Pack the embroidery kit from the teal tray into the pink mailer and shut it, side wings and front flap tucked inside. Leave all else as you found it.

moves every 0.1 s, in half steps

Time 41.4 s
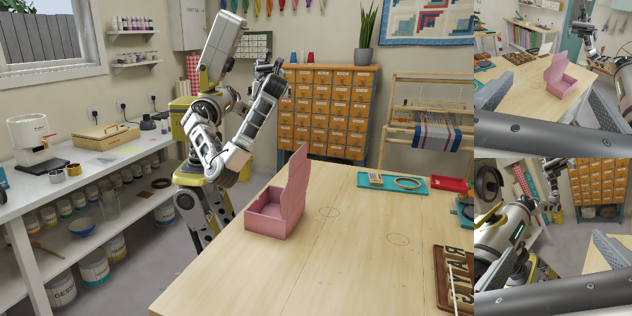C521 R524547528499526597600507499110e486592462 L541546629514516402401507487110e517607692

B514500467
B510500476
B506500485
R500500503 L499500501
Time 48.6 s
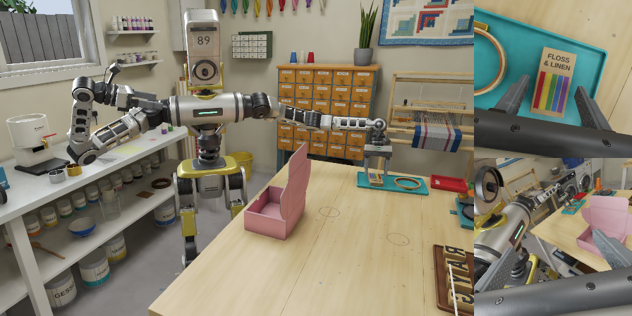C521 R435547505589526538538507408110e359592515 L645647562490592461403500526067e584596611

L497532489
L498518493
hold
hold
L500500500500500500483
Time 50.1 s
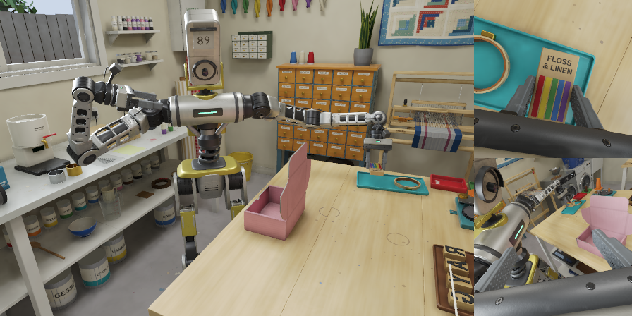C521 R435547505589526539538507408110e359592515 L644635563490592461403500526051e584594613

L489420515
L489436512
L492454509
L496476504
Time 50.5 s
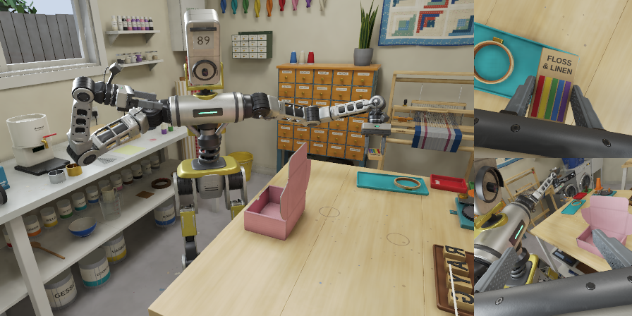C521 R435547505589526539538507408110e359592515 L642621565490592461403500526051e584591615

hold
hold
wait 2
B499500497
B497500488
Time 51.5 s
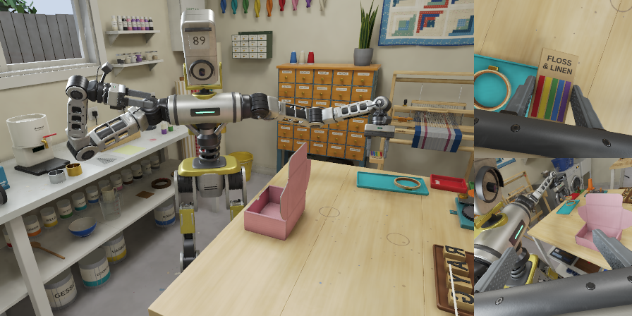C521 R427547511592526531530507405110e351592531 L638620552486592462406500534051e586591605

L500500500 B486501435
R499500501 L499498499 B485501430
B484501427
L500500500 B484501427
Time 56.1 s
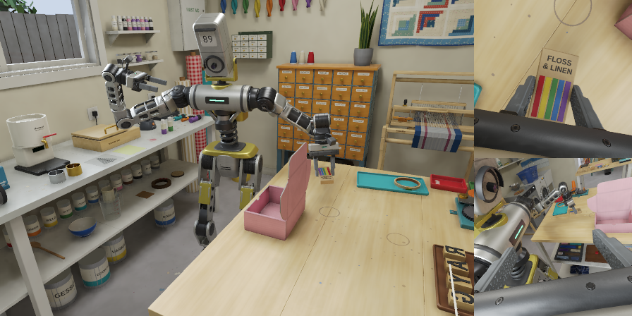C521 R419547587596526492490507401110e357592632 L581633539507597475400508504051e594610617

L400492487503466497500
L402484486503468497500
L412478487501472496500
L424476488500476497500
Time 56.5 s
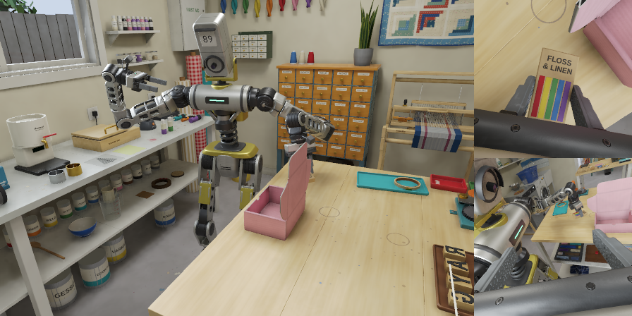C521 R419547587596526492490507401110e357592632 L560629536516596479403513481051e595604600

L432474489500480500500e492466420
L440474488500484500500
L447478489499486499500e480480436
L451478491499488499500e483468441
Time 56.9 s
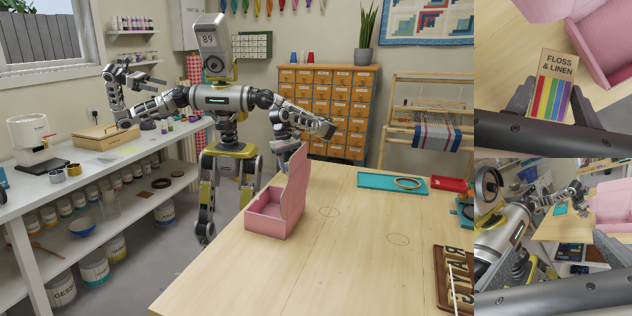C521 R419547587596526492490507401110e357592632 L547624534521596480406514469051e592598584

L453480492500488500500e485456443
L454482488500486500500e484452444
L455482483499486499500e475458444
L455482481499486499500e471460446
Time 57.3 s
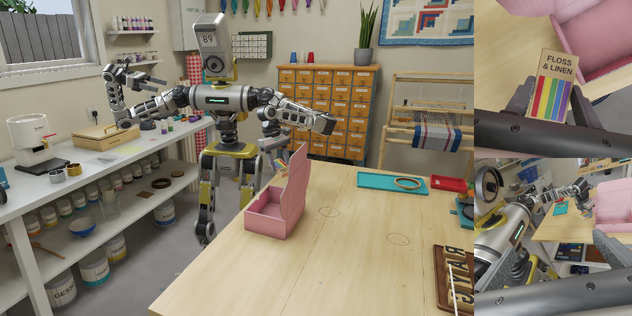C521 R419547587596526492490507401110e357592632 L537620531524595482410515459051e588589571

L454484479499484499500e467462448
L449486461496476499500e449468440
L444488440493470499500e435470435
L452498423490466499500e437478445
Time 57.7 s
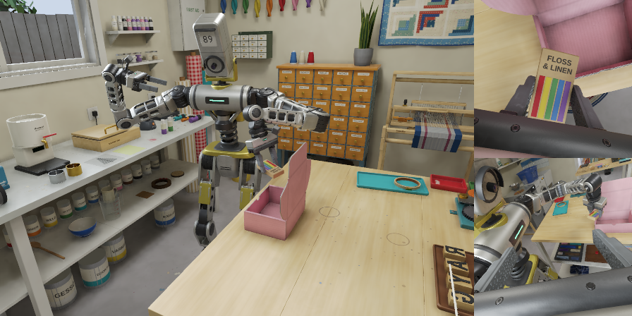C521 R419547587596526492490507401110e357592632 L526617520529594484420514442051e577581558

L467510412487466499500e442492457
L483520406486466501500
L494526400485468502500
L500530397486470501500
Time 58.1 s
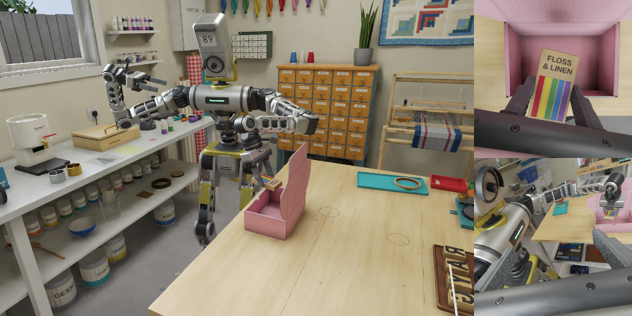C521 R419547587596526492490507401110e356592632 L522621499533593482438507422051e564581550

L502532401486470501500
L502528418487474502500e453498481
L503520438490482502500
L503510465494490500500
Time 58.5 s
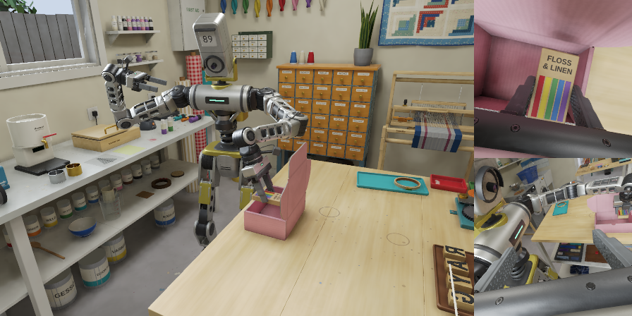C521 R419547587596526492490507401110e357592632 L523626483536592482453501412051e553581545

hold
hold
hold
L504524498497502500500
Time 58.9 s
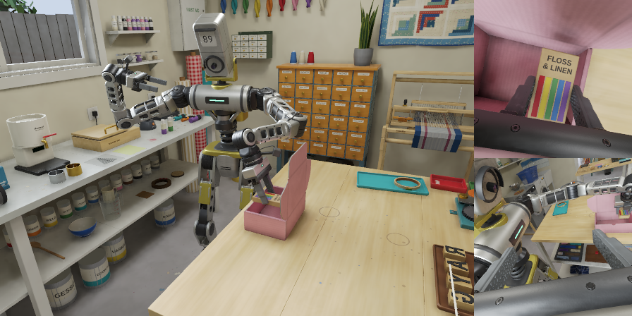C521 R419547587596526492490507401110e357592632 L523627482536591481454500411051e552581545

L507548495
L511564494
L512568492
L511564494
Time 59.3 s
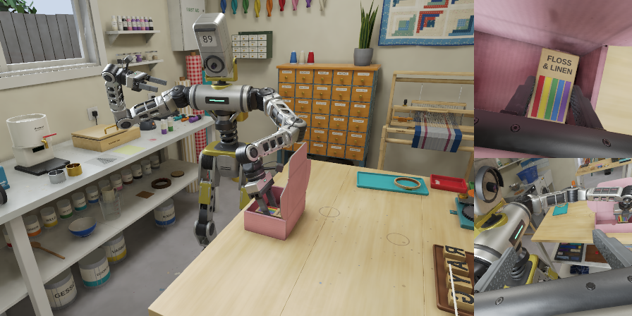C521 R419547587596526492490507401110e357592632 L525641481536591481453500412051e552586546

L508556494
L506544497
L503532500500502500507
L500518500
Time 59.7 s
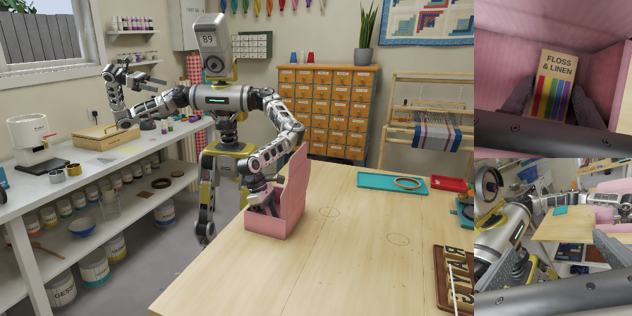C521 R419547587596526492490507401110e357592632 L526650480536591480452500412058e551590547

hold
hold
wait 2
L496470502
L493438505
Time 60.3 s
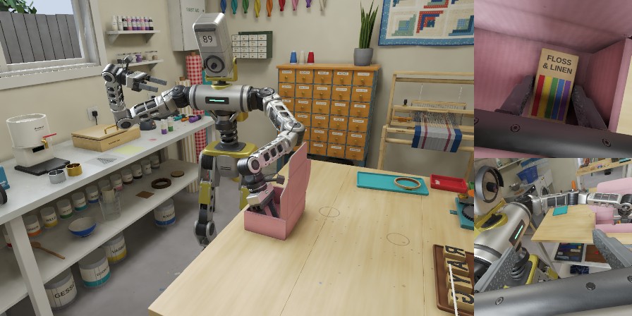C521 R419547587596526492490507401110e357592632 L526648480536591480452500412058e551589547

L485416511
L478408515500502500492
L476414529497512497500
L478428545495522493490
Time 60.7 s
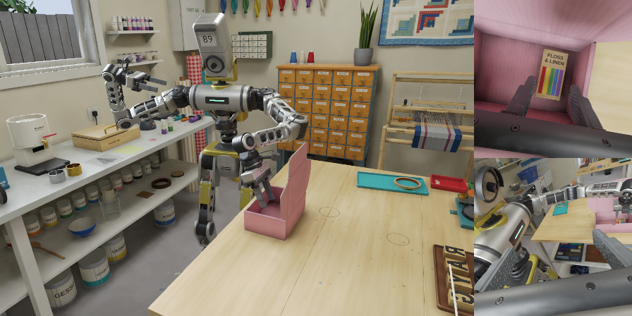C521 R419547587596526492490507401110e357592632 L521629484536591477449499414050e555582546

L484452553495528490500
L490472556495532490490
L498482561495534493500
L510486566497534494496
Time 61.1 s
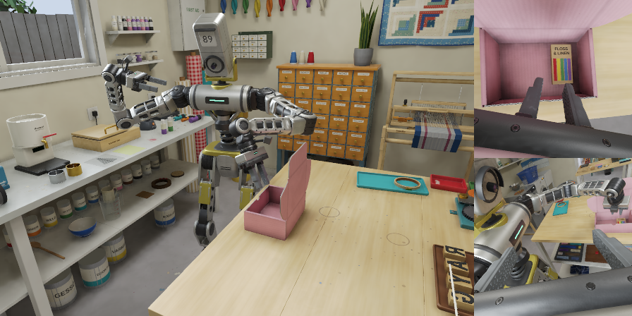C521 R419547587596526492490507401110e357592632 L519621497534587465430499429030e564580550

L537494569499528499500
L561502570503518503500
L578508566507510507500
L584512559509504511500
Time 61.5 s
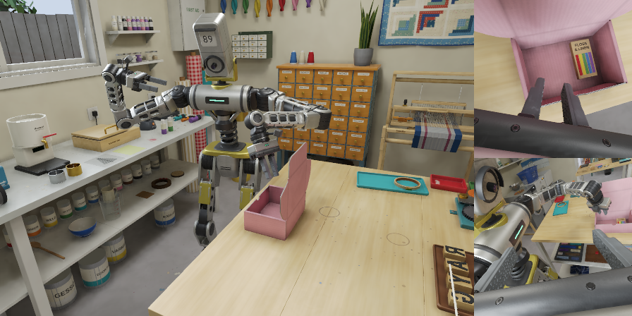C521 R419547587596526492490507401110e357592632 L531620512527588461420498441026e582578562

L587514556510502512500
L587514556509502511500
L586512555509502511500
L586512555509502511500
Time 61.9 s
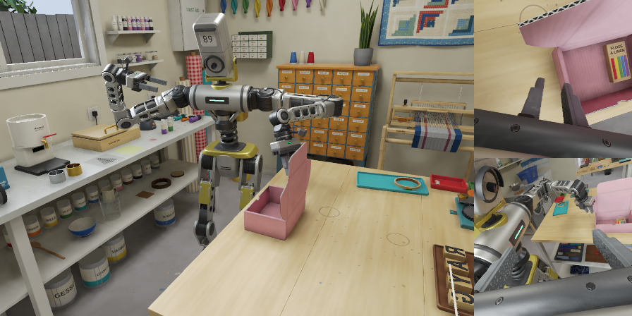C521 R419547587596526492490507401110e357592632 L550623524518592466419495442026e599571585

L587510556509502511500
L587510556509502511500e525460615
L589512554509502511500e513468610
L588512552507502510500
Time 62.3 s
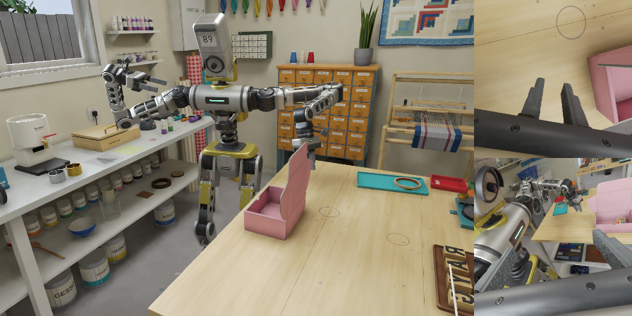C521 R419547587596526492490507401110e357592632 L570626537510596472418492443026e605562610

L591510549506504505500
L592512544504506504500
L595512539503506503500
L598512536501506501500e489494553
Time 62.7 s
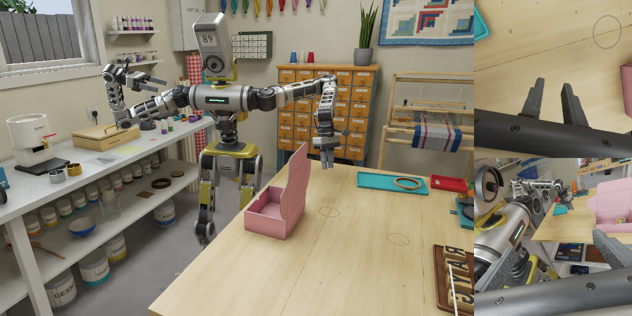C521 R419547587596526492490507401110e357592632 L590628546505597475417490446026e603556628

L599512531500506500500e490502543
L600514524497506497500e493502531
L603514518497508494500e497508519
L604512514494510492500e499514513
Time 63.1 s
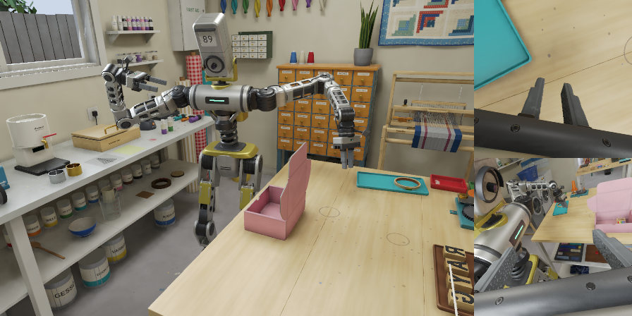C521 R419547587596526492490507401110e356592632 L613631552505596473414490450026e602557635

L602512510493510490500e500516508
L604514506491510489500e503520500
L605514501490510488500e507528490
L605514501490510488500e507530487
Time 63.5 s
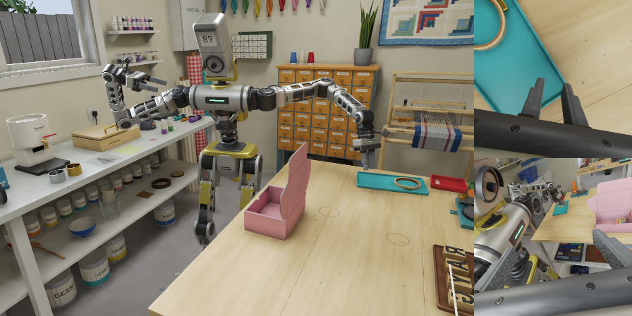C521 R419547587596526492490507401110e357592632 L636634553509594466410493457026e603562635

L603512503491510486500e506536484
L598512503491510486500
L581510501493508490500
L558506499495506493500
